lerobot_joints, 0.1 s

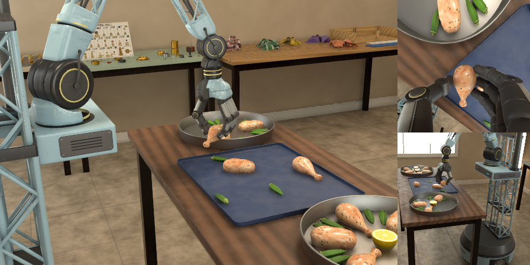R joints -24 24 -20 130 15 27 41, 546 56 108, 2 -2 -100, 67 -74 3, 45, tips 0 -33 175, 30 29 177, 0 36 179, -30 28 177. Torso joints 534. Base. Camera -92 -1344 604, 36 88 -31, 92 -39 -3
{"j1.pos": -24.4, "j2.pos": 24.3, "j3.pos": -19.7, "j4.pos": 129.8, "j5.pos": 15.2, "j6.pos": 26.9, "j7.pos": 40.6, "grip.pos": 30, "thumb_x.pos": 0.0, "thumb_y.pos": -32.5, "thumb_z.pos": 175.3, "index_x.pos": 30.3, "index_y.pos": 28.7, "index_z.pos": 177.3, "middle_x.pos": 0.0, "middle_y.pos": 35.8, "middle_z.pos": 179.0, "ring_x.pos": -30.3, "ring_y.pos": 27.6, "ring_z.pos": 177.3, "t1.pos": 533.7, "forward.pos": 0.0, "left.pos": 0.0, "turn_left.pos": 0.0}

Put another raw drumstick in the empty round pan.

{"j1.pos": -27.5, "j2.pos": 26.2, "j3.pos": -22.2, "j4.pos": 126.9, "j5.pos": 16.9, "j6.pos": 28.5, "j7.pos": 49.9, "grip.pos": 20, "thumb_x.pos": 0.0, "thumb_y.pos": -23.5, "thumb_z.pos": 172.7, "index_x.pos": 30.3, "index_y.pos": 26.1, "index_z.pos": 176.4, "middle_x.pos": 0.0, "middle_y.pos": 23.0, "middle_z.pos": 176.5, "ring_x.pos": -30.3, "ring_y.pos": 26.5, "ring_z.pos": 177.1, "t1.pos": 533.9, "forward.pos": -0.1, "left.pos": 0.0, "turn_left.pos": 0.0}
